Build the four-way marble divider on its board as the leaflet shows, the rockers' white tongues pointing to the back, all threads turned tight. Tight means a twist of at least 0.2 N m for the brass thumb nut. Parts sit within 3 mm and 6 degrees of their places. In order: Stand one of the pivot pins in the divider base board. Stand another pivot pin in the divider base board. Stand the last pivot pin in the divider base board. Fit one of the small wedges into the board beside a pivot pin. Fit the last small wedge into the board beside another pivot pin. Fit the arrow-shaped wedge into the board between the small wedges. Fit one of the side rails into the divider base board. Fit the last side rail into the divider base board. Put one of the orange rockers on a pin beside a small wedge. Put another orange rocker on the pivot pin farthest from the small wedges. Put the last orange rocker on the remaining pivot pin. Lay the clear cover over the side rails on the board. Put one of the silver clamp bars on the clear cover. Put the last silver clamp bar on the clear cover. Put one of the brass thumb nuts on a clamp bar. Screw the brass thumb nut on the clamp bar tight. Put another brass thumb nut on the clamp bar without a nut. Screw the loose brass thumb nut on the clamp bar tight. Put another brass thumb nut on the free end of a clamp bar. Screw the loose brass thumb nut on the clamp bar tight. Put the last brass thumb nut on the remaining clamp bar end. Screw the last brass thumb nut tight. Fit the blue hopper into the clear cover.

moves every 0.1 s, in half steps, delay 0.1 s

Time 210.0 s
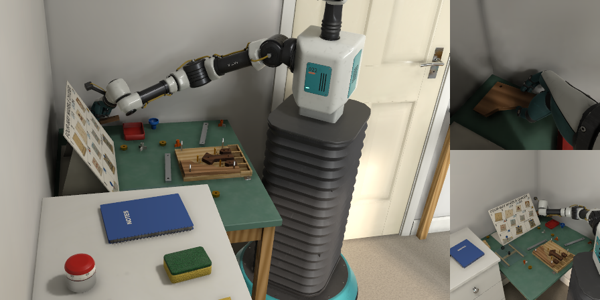C529 R384727713462592488471500596038t516522624i524573625m506577626r490541558l479540553e486673725

R504488499l500501499
Rt500514497m500488497r500501499
Rt500516496i499499499m500487496r500501499l500501499
Rt500518496i499498500m500486496
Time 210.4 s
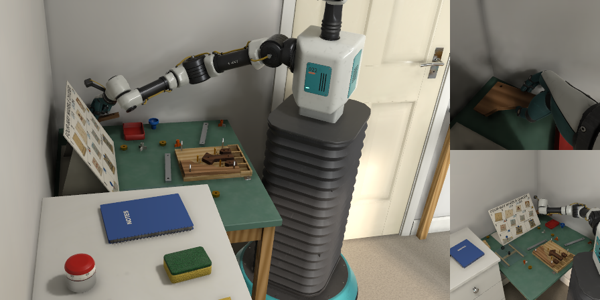C529 R384724713462592488471500596039t516521624i524573625m506577626r490542557l478541552e485671726

R504490501i499497500r500501499
R504478501i500497500e502492494
R504460501e502478494
R506442502e503464497
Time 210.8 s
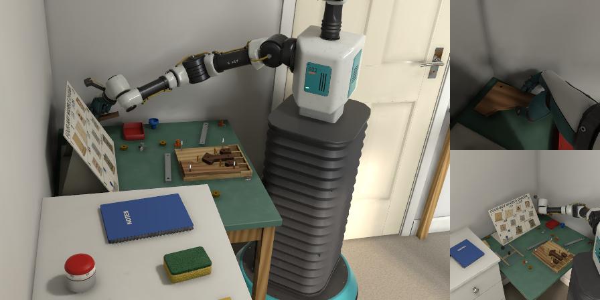C529 R384723713462592488471500596038t516522624i523573625m507577626r490543556l478542551e485670726

R508444502e504466495
R506450502e505470491
R506462500e504480487
R504460499e504478487
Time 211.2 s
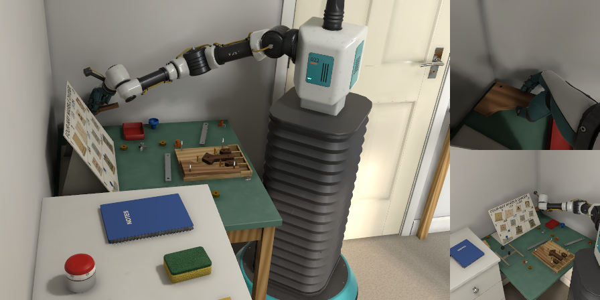C529 R384713713462592488471500596038t516522624i524573625m507577626r490543556l478542551e485663726

R504460499e504474487
R504456501e504472487
R506456502e504470487
R504458501e504472482
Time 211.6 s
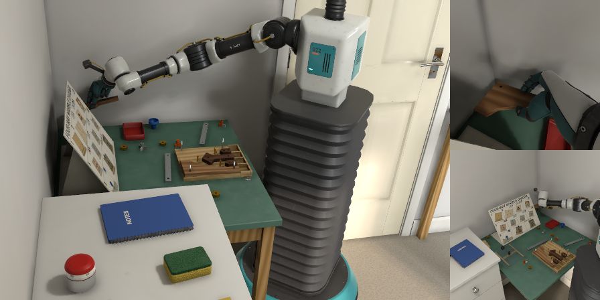C529 R384706713462592488471500596038t516522624i524573625m507577626r490543556l478542551e486657725

R504470499e505478478
Rm499485495
hold
hold
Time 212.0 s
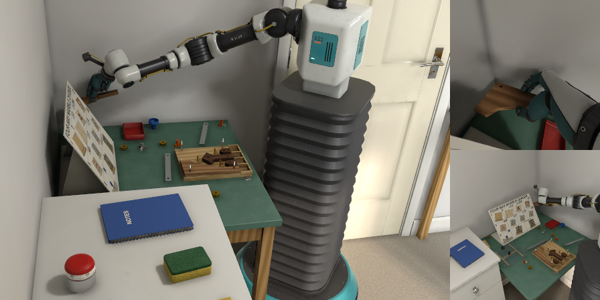C529 R384700713462592488471500596038t516522624i524573625m506577626r490543556l478542551e487652722

hold
hold
hold
B499504499
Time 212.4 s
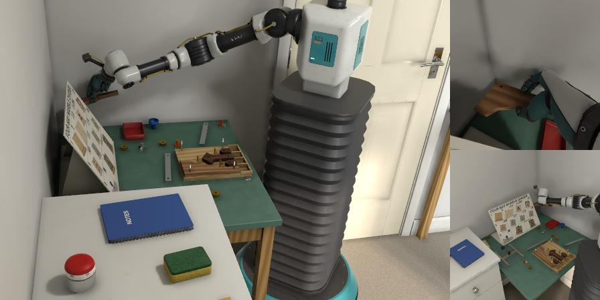C529 R384701713462592488471500596038t516522624i523573625m506576626r490543556l478542551e487652722

B498512497
Rt499518495 B497524493
B496535489
R513486498 B494545486
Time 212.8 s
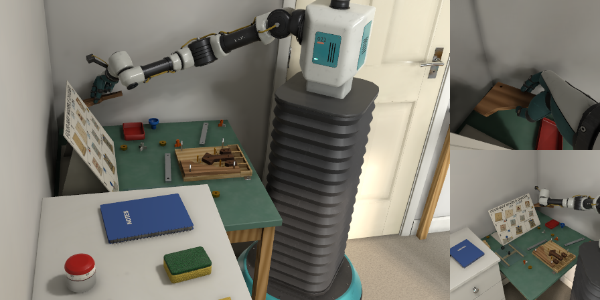C529 R389702714463592489472500596038t515522624i523573625m506577626r490543556l478542551e492652722

B493554484
B492561482
B492565481
R506494502 B492566480
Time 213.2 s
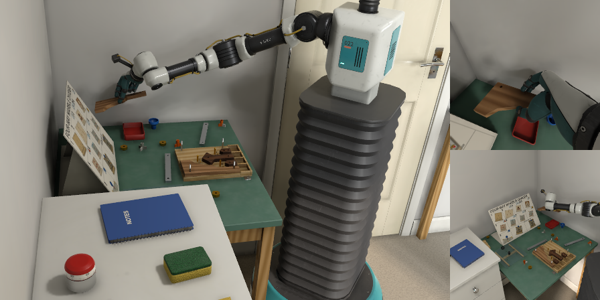C529 R414700715462592491477500597038t515522624i523573625m506577626r490543556l478542551e514652719

B492566480
R502498501 B492565480
B492561482
R503496499 B492555484
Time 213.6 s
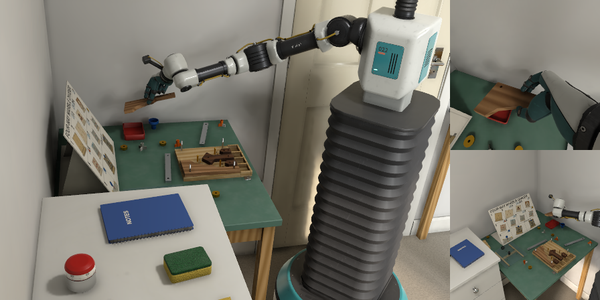C529 R442700716461592493482500598038t515522624i523573625m506577626r490543556l478542551e542652714

B494546486
B495537489
B496526492
B498514496
